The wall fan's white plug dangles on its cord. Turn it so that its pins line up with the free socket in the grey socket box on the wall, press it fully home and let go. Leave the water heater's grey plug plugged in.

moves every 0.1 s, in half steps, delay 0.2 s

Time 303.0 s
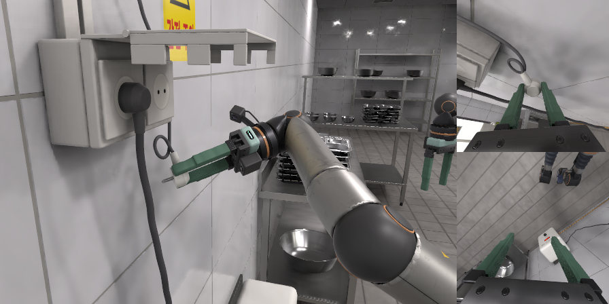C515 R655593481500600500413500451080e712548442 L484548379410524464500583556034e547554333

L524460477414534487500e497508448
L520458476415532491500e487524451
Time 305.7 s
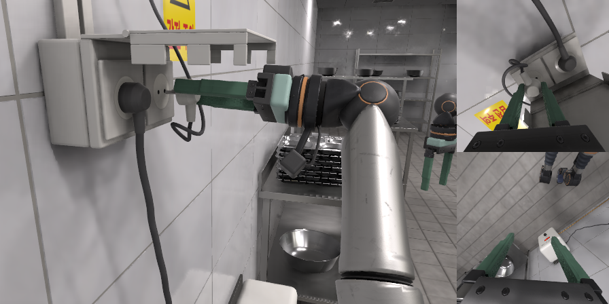C515 R655593481500600500413500451080e712548442 L488514365404496528477458412034e541574305

L492500503
L492500503
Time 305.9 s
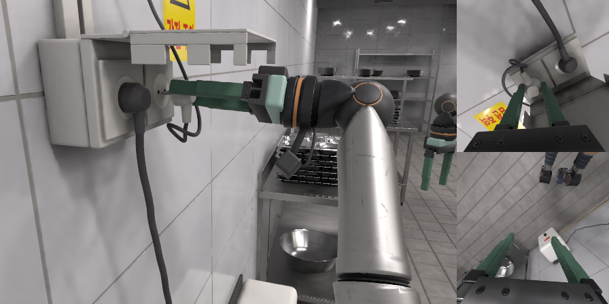C515 R655593481500600500413500451080e712548442 L486514365404495528477458412034e541574305

L492500503
L490500504
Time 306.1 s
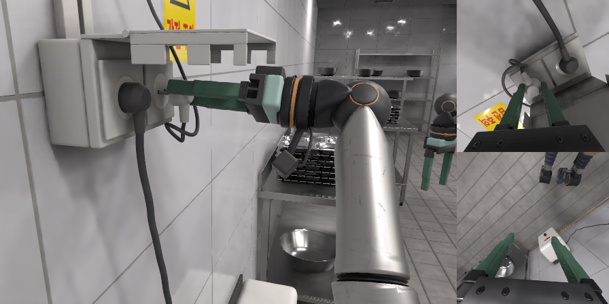C515 R655593481500600500413500451080e712548442 L486514365404495528477458412034e541574305

L487500504
hold
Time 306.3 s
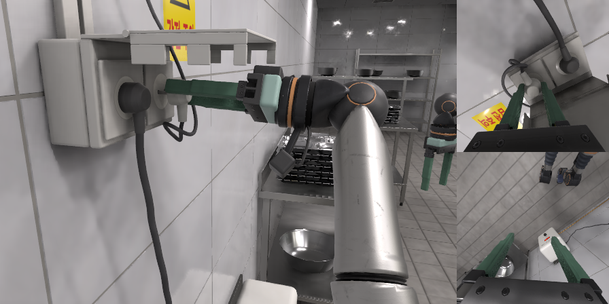C515 R655593481500600500413500451080e712548442 L485514365404495528477458412034e541574305

hold
L494502501
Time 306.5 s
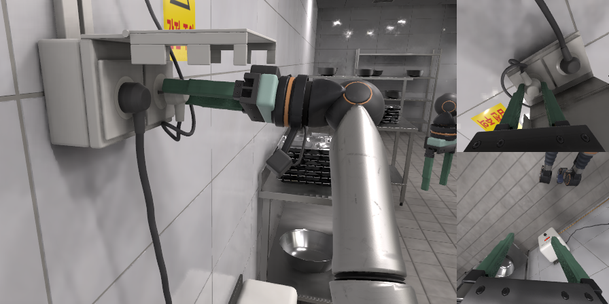C515 R655593481500600500413500451080e712548442 L484514366404495528477458412034e541574306

hold
L492502501
L485502505
L477502506
L473502507
